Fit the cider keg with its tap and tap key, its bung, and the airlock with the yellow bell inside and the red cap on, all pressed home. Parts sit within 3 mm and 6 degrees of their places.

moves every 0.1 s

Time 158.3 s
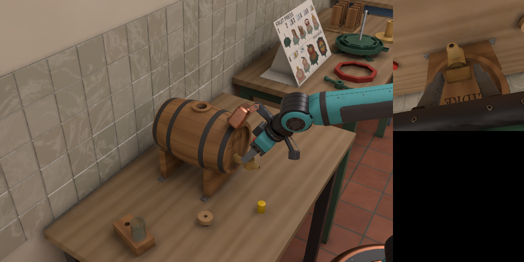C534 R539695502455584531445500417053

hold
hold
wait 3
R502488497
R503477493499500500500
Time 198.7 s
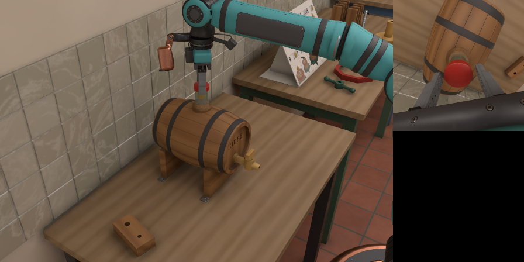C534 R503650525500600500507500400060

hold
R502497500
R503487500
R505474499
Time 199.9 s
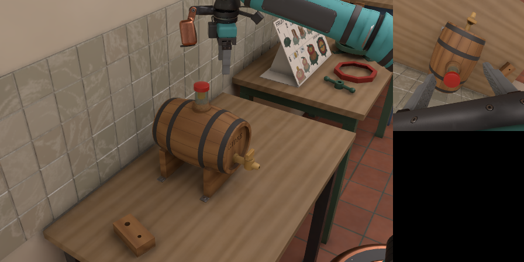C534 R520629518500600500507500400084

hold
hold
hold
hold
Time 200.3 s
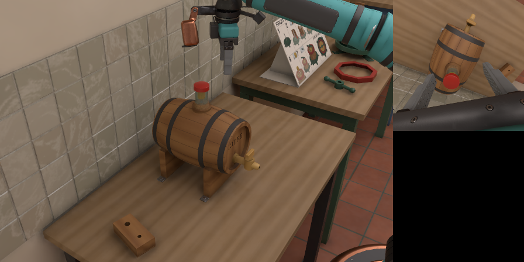C534 R520629517500600500507500400084

hold
hold
hold
hold
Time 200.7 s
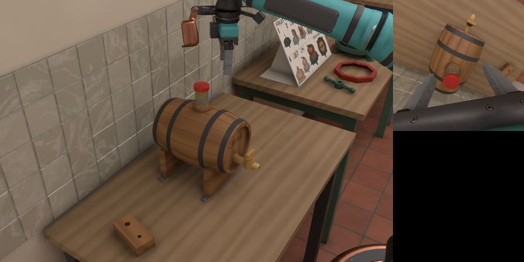C534 R520629517500600500507500400084

done
